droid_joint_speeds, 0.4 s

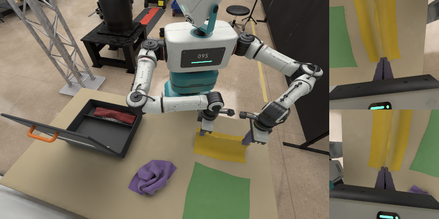R joints 81 16 -86 102 -97 94 16, 391 -11 83, 0 0 -100, 94 -34 0, 2. L joints 83 42 -86 101 85 -90 -52, 465 192 82, 0 1 -100, -94 34 0, 2. Torso joints 395. Base. Camera 746 -230 780, -61 4 -79, 10 99 -2

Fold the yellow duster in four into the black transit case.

[0.13, 0.03, 0.11, -0.17, 0.13, 0.10, -0.18, 0.98, 0.12, -0.19, 0.08, -0.31, 0.10, -0.14, -0.14, 0.98, 0.000, 0.000, 0.000, 0.000]
